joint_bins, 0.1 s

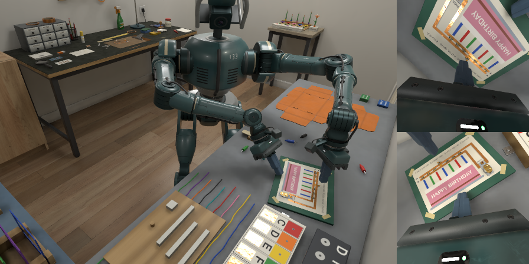R joints 89 -2 -100 81 -125 49 -123, 521 187 24, 50 47 -73, 67 -74 -1, 0. L joints 108 41 -118 72 104 -74 -61, 582 310 49, 11 2 -99, -99 -4 -11, 0. Torso joints 264. Base. Camera 1166 -132 635, -82 5 -57, 4 100 3

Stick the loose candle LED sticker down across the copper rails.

128 128 128 128 128 128 128 0 125 127 128 126 127 130 128 1 128 128 128 128
